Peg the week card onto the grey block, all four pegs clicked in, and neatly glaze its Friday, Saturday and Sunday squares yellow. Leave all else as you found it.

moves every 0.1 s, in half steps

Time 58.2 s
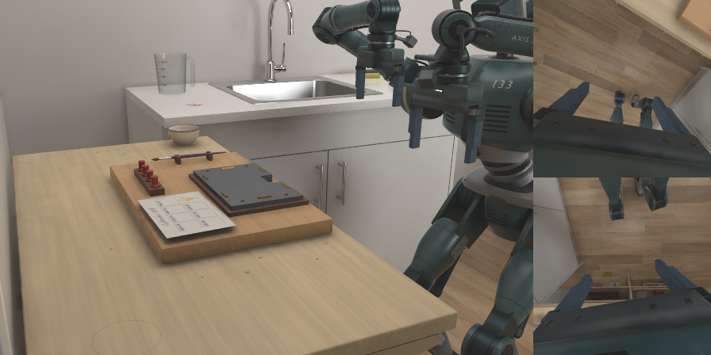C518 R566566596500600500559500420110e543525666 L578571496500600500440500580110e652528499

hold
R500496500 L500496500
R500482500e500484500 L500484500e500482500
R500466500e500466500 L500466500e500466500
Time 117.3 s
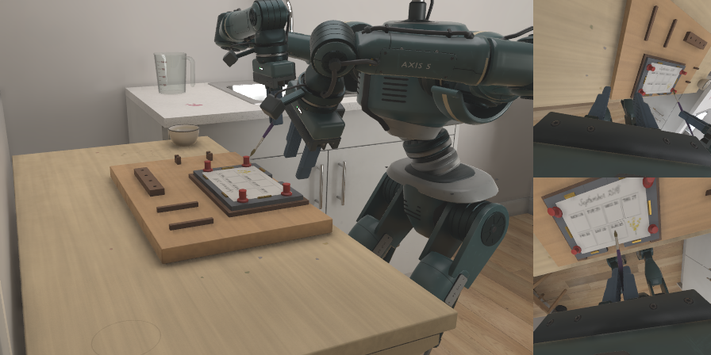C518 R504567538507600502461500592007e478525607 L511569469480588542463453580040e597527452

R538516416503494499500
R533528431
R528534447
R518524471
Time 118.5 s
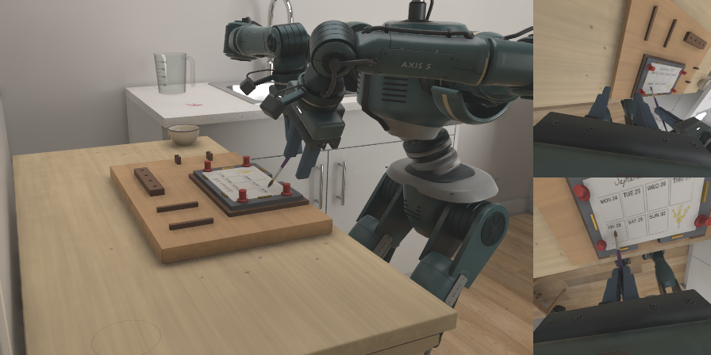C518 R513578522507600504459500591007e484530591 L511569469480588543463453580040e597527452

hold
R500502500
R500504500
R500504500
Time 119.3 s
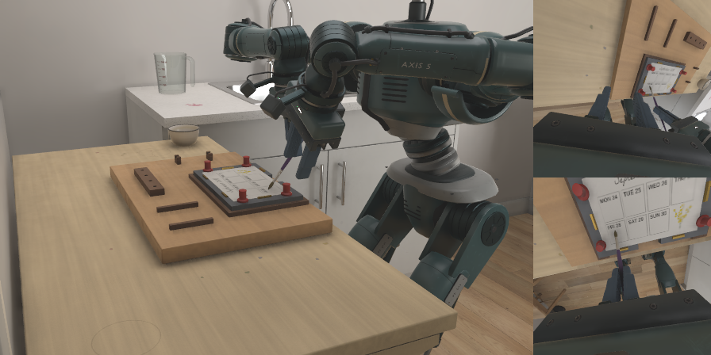C518 R513579522507600504459500591007e484530591 L512569469480588543463453580040e597527452

R500500500
hold
hold
hold
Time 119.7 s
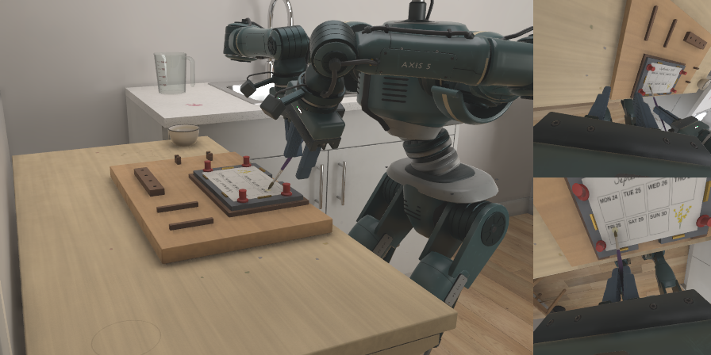C518 R513579522507600504459500591007e484530591 L512569469480588543463453580040e597527452

hold
hold
hold
R505500502498500499500
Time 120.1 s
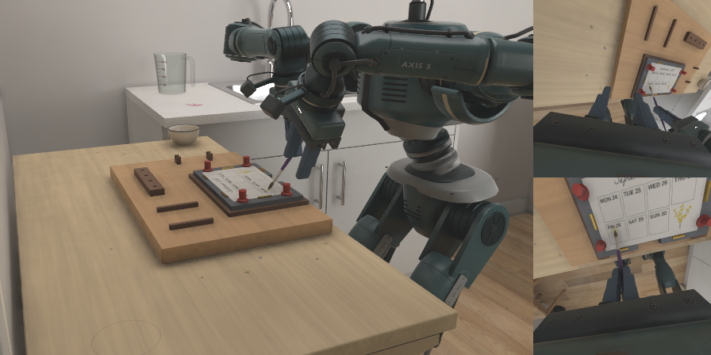C518 R513579522507600504459500591007e484530591 L512569469480588543463453580040e597527452

R514502504
R517502506
R518502508
R510500511
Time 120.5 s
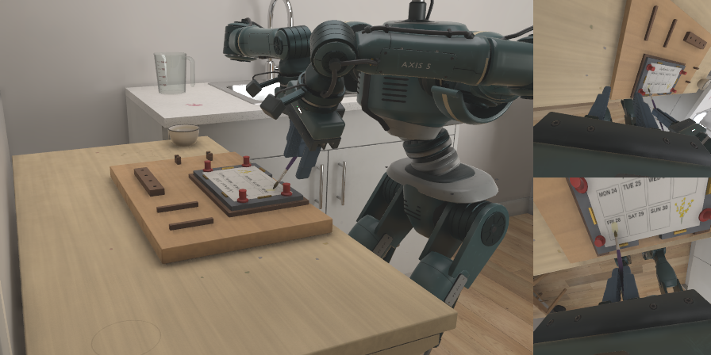C518 R516579523507600503459500591007e484530591 L512569469480588543463453580040e597527452

R500500515
R488502508
R479502497
R475502491
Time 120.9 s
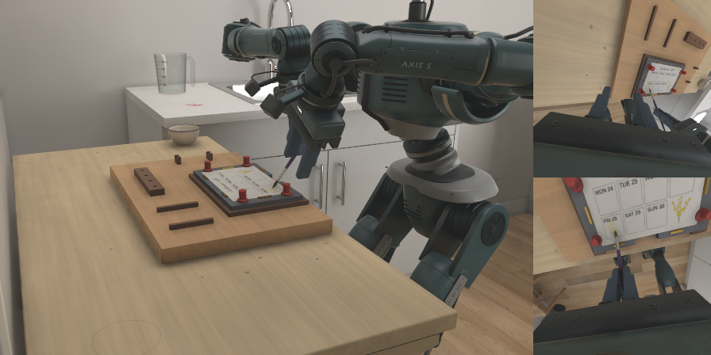C518 R514579525508600503458501591007e483530593 L512569469480588543463453580040e597527452

R475502491
R480502500
R484502511
R499502517
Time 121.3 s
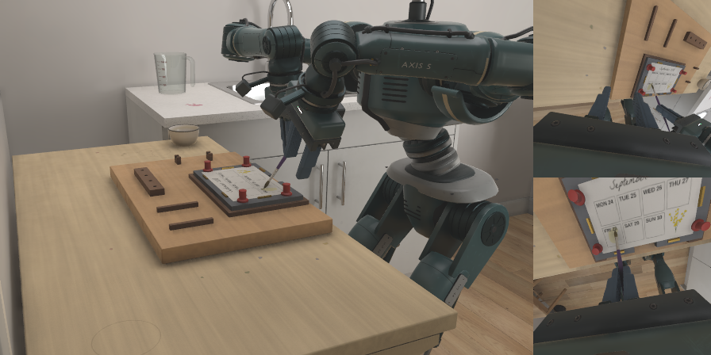C518 R510579524508600503458501591007e482531594 L512569469480588543463453580040e597527452

R517500516
R530500516
R533500515
R522500510
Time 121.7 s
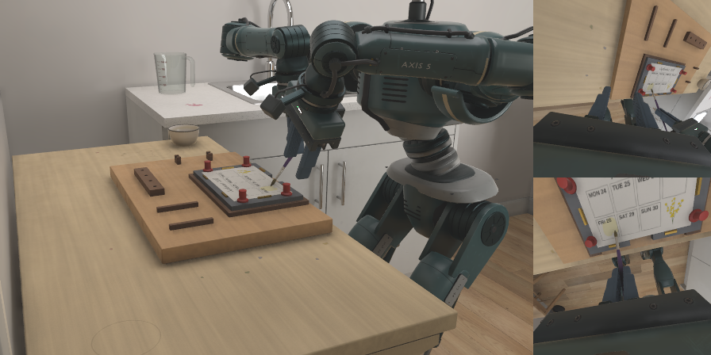C518 R514579527507600503459500591007e482530595 L512569469480588543463453580040e597527452

R510500502
R507500490
R510502478
R513502471
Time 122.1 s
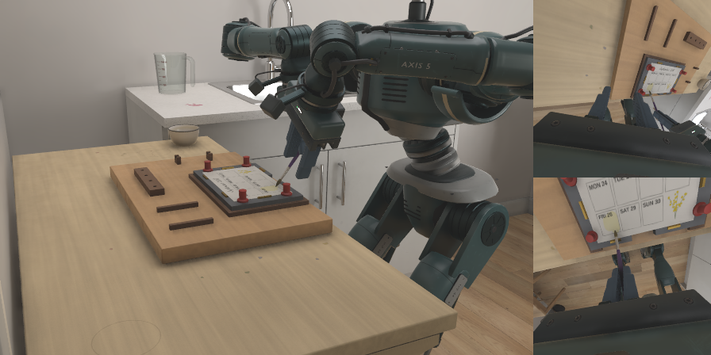C518 R517579526507600503459500591007e483530593 L511569469480588543463453580040e597527452

R516502470
R510502478
hold
R490502493
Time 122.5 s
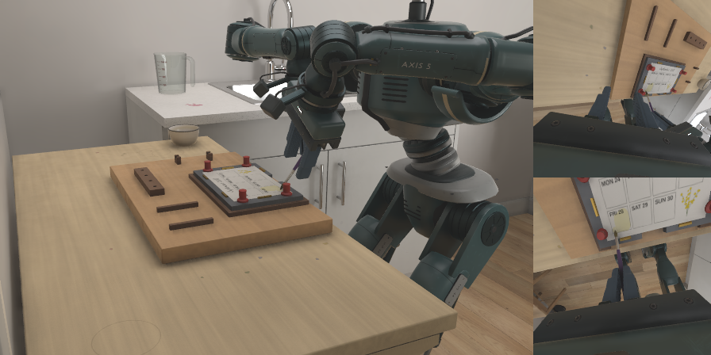C518 R519579522507600503459500591007e485530589 L512569469480588543463453580040e597527452

R476502489
R467502485
R467502485
R476502489
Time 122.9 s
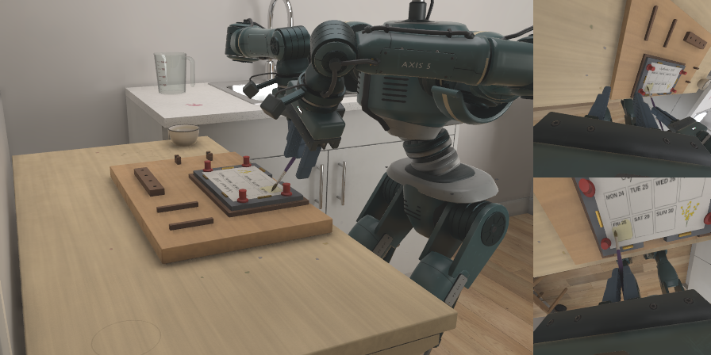C518 R514579520508600503459501591007e485530589 L512569469480588543463453580040e597527452

R488502497
R492502507
R489500519
R485500528
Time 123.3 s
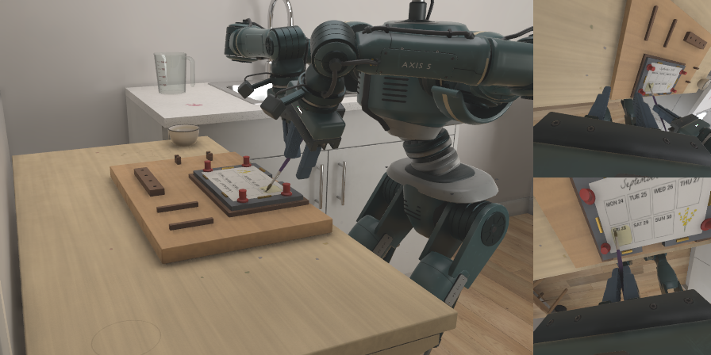C518 R511579520507600503459501591007e484530590 L512569469480588543463453580040e597527452

R485500533
R491500525
hold
hold
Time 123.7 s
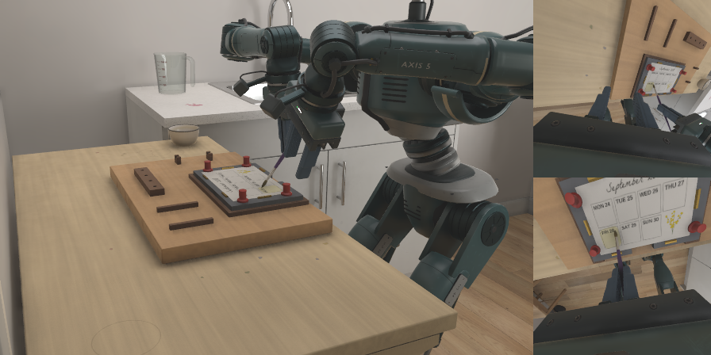C518 R509579525508600503459501591007e482531595 L511569469480588543463453580040e597527452

hold
R500494500
R499488502
R497486512
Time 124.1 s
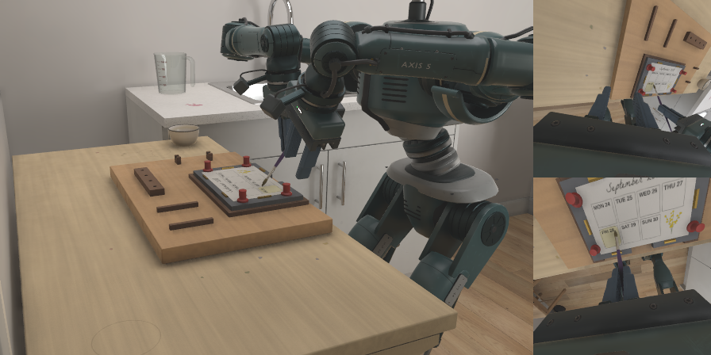C518 R509578525508600503459500591007e482530595 L512569469480588543463453580040e597527452

R496492524
R495500531
R497508527
R499510517
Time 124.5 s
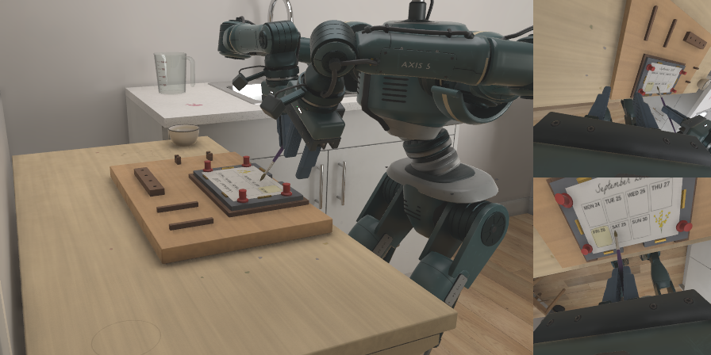C518 R509578531508600503459501591007e480530600 L511569469480588543463453580040e597527452

R499510508
R499508502
R500506500
hold
